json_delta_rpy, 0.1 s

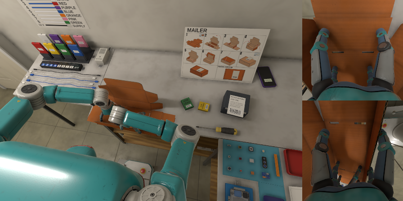R 376 -50 825, 26 -1 -97, -65 74 -18, 126, tips 0 -72 123, 72 0 123, 0 73 123, -72 0 124. L 418 101 777, 1 8 -100, 74 67 6, 126, tips 0 73 123, 73 0 123, 0 -74 123, -73 0 123. Base. Camera 93 -316 1653, 44 20 -87, 20 -97 -13

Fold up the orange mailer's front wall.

{"right": {"position": {"x": -0.7, "y": 0.4, "z": -4.3}, "rotation": {"roll": 0.1, "pitch": 3.0, "yaw": 0.0}}, "left": {"grip": 0.93}}
